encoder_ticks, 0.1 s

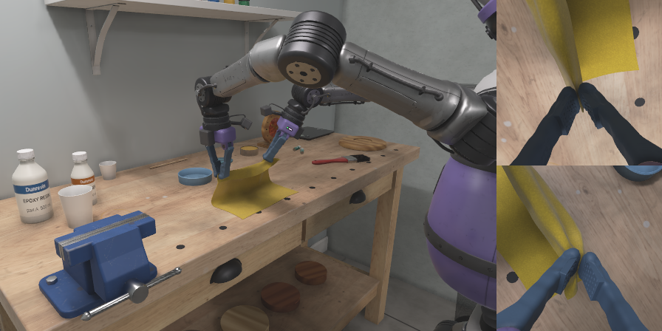R joints 93 -16 -92 50 -98 63 -156, 580 210 977, 35 35 -87, 71 -70 0, 2. L joints -56 139 35 71 131 -71 -79, 576 400 974, 0 -9 -100, -100 0 0, 2. Torso joints 203. Camera -89 992 1273, 66 -69 -30, -72 -69 0
3108,1863,1006,2618,937,2760,271,2,1414,3632,2441,2861,3537,1240,1144,2,203

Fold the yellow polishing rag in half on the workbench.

3103,1862,993,2647,940,2783,292,1,1444,3596,2418,2946,3509,1274,1184,2,203
